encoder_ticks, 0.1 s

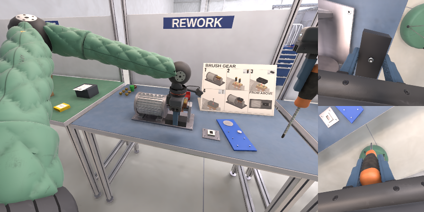R joints 117 38 -82 115 -60 102 -100, 578 -68 332, 1 0 -100, 4 -100 0, 29. L joints -43 125 46 127 109 -73 -13, 604 278 97, 0 0 -100, -95 -31 0, 48. Torso joints 513. Base. Camera 136 53 449, 72 49 -48, 56 -83 0
3379,2479,1117,3359,1362,3207,910,29,1559,3467,2576,3490,3283,1212,1898,48,513,0,0,2048

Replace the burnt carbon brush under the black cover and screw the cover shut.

3379,2478,1117,3358,1361,3207,910,0,1590,3466,2603,3463,3332,1164,1873,38,514,0,0,2048
